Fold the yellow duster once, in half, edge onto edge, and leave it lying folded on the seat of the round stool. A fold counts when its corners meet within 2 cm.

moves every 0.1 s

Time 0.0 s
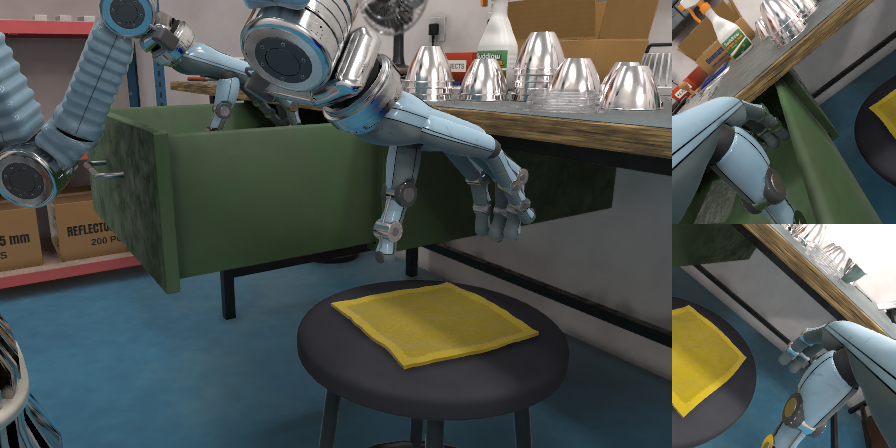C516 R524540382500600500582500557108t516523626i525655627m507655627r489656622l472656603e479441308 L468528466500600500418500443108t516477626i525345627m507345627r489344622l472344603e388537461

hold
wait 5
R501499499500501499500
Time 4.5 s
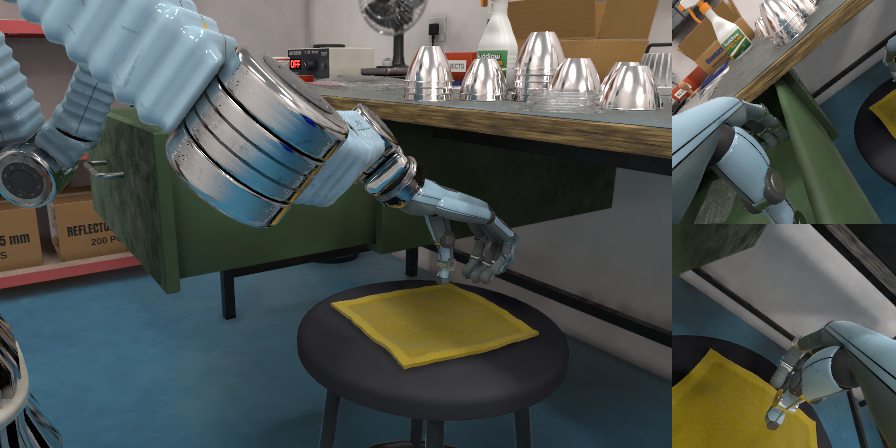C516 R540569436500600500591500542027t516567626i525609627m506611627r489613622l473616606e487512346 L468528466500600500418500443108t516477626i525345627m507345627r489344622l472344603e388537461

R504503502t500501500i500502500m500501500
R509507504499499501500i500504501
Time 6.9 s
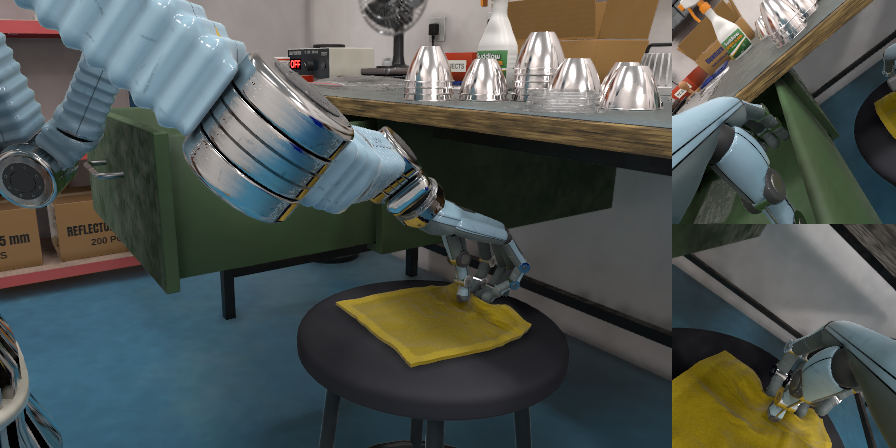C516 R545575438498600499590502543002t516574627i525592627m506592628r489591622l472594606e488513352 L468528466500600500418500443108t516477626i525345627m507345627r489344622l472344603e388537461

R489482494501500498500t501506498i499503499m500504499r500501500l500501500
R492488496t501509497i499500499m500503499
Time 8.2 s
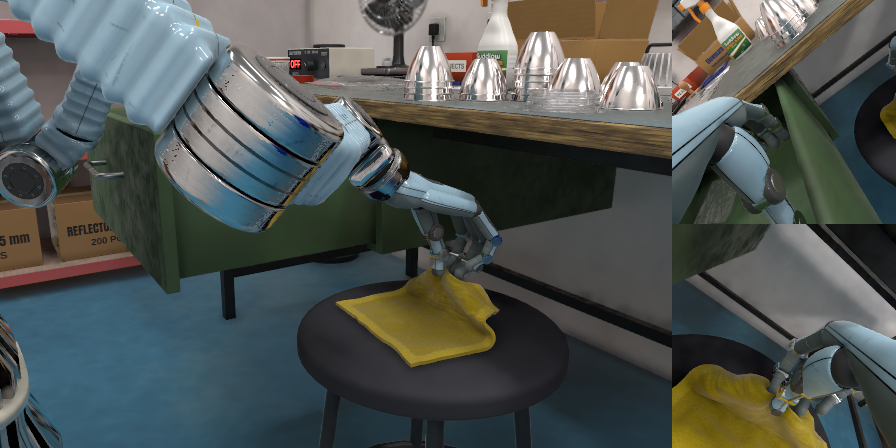C516 R534566433500600500590500543000t517579625i525596627m506597627r489593623l472595606e486512343 L468528466500600500418500443108t516477626i525345627m507345627r489344622l472344603e388537461

R467503486
R471509487e488505485
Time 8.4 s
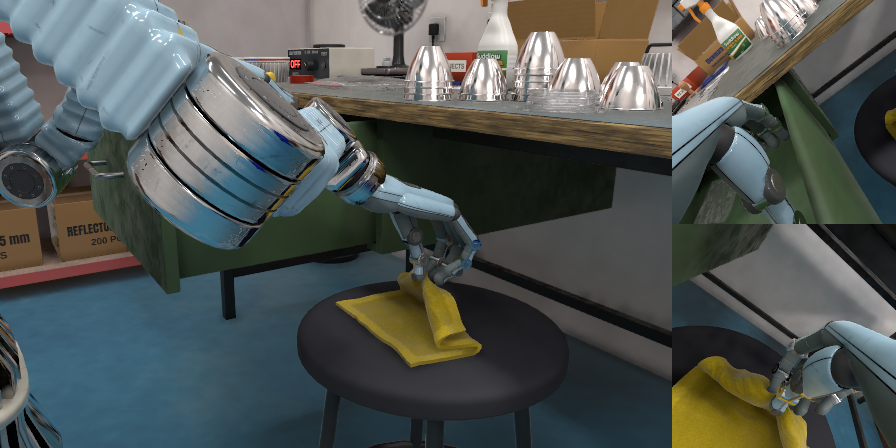C516 R526567430500600500590500543000t517579625i525596627m506597627r489593623l472595606e483513339 L468528466500600500418500443108t516477626i525345627m507345627r489344622l472344603e388537461

R478511490e491504489
R485511493
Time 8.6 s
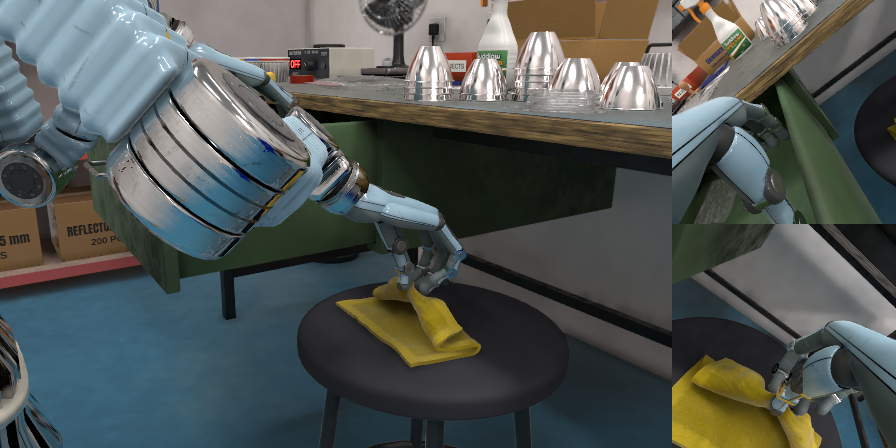C516 R522570428500600500590500543000t517579625i525596627m506597627r489593623l472595606e481514336 L468528466500600500418500443108t516477626i525345627m507345627r489344622l472344603e388537461

R491510496t500502500
R496506498t500496503i500504501m500506501r500508501l500508501
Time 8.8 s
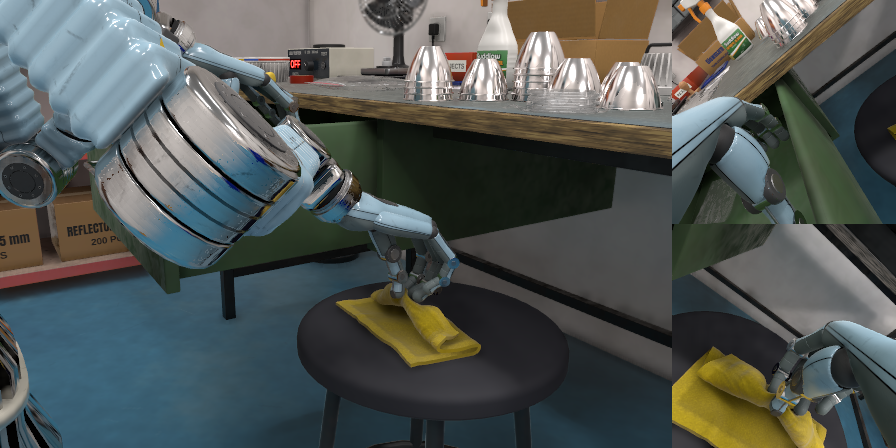C516 R521571427500600500590500543000t517579625i525596627m506597627r489593623l472595606e480515335 L468528466500600500418500443108t516477626i525345627m507345627r489344622l472344603e388537461

Rt499483504i500519502m500520501r500518502l500516502
Rt500474502i501529501m500528500r500532500l499526501
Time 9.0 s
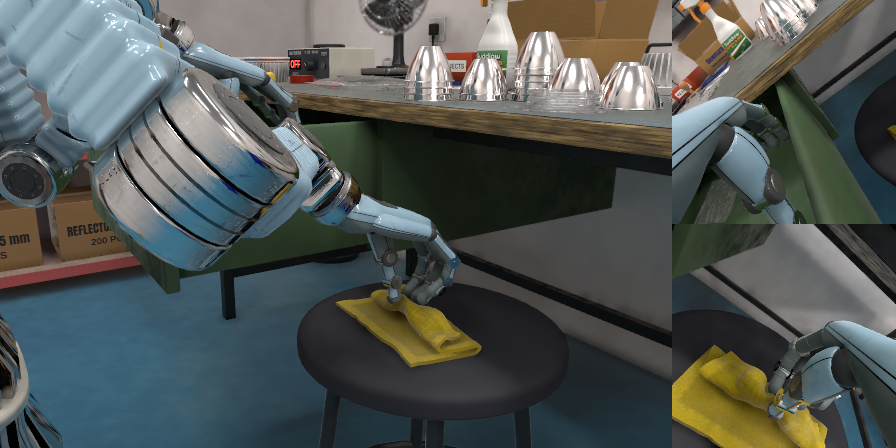C516 R521572427500600500590500543021t516570628i525607628m507609628r489605624l472607608e479516335 L468528466500600500418500443108t516477626i525345627m507345627r489344622l472344603e388537461

Rt500477501i500524500l501525499
Rt500487499i500514499m500512499r500516498l501519497
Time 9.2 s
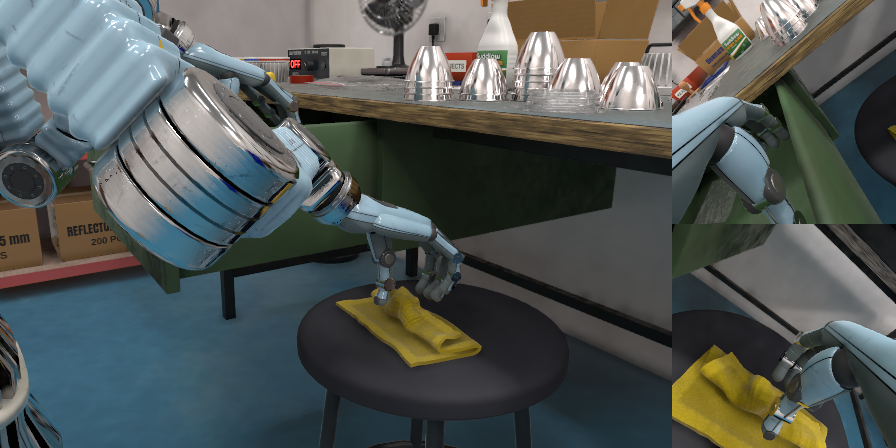C516 R521572427500600500590500543053t516554628i525623628m507624627r489624623l472624608e479516335 L468528466500600500418500443108t516477626i525345627m507345627r489344622l472344603e388537461

Rr500506499l501509498
hold
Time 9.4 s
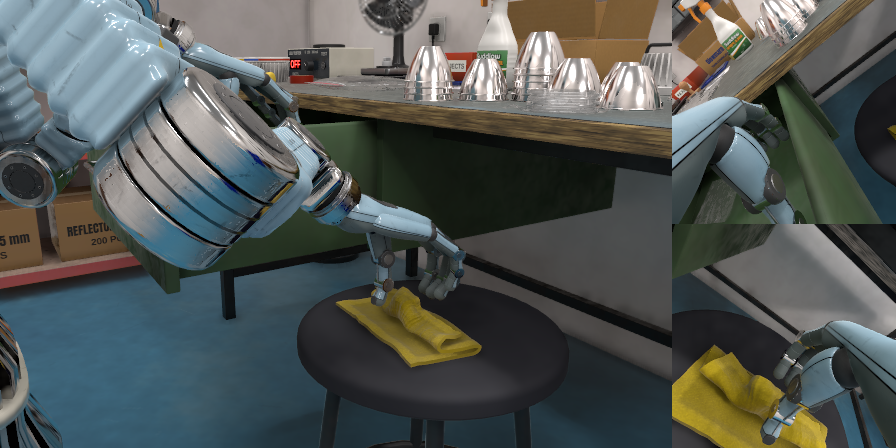C516 R521572427500600500590500543058t516552628i525626628m507626627r489627623l472629606e479516335 L468528466500600500418500443108t516477626i525345627m507345627r489344622l472344603e388537461

hold
hold
R499504502505500502500
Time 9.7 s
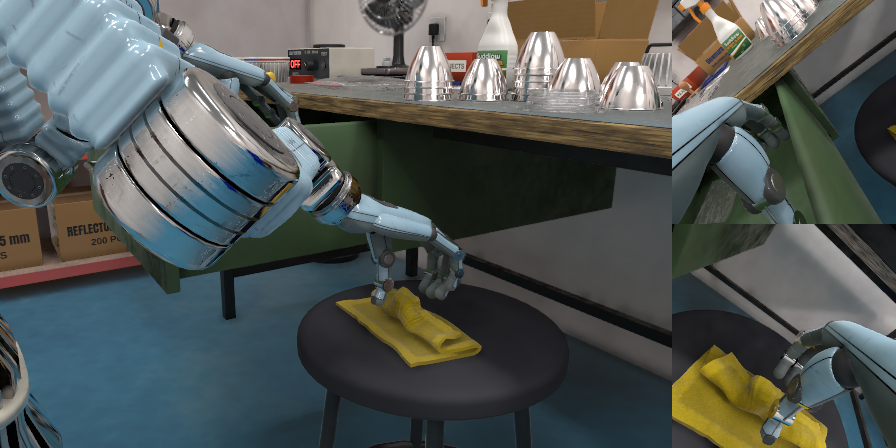C516 R521572427500600500590500543058t516552628i525626628m507626627r489627623l472629606e480516335 L468528466500600500418500443108t516477626i525345627m507345627r489344622l472344603e388537461

R497509503510500504500
R493512499509500504500
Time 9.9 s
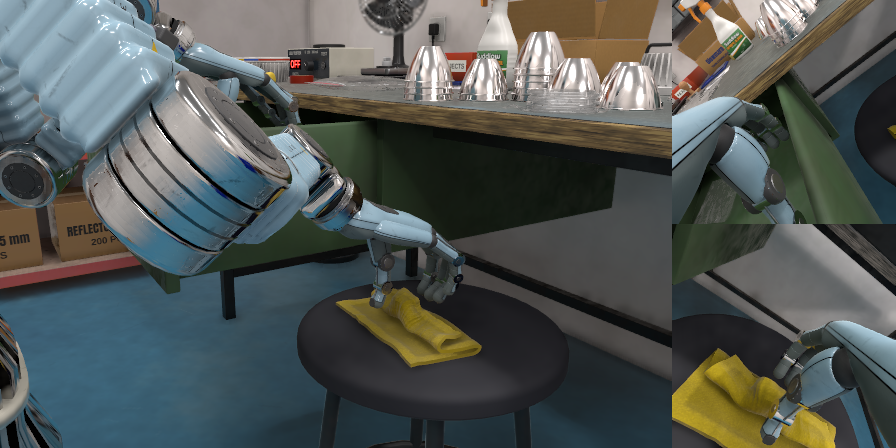C516 R520574428496600507590500543058t516552628i525626628m507626627r489627623l472629606e478516334 L468528466500600500418500443108t516477626i525345627m507345627r489344622l472344603e388537461

R489512493506500503500
R487507486
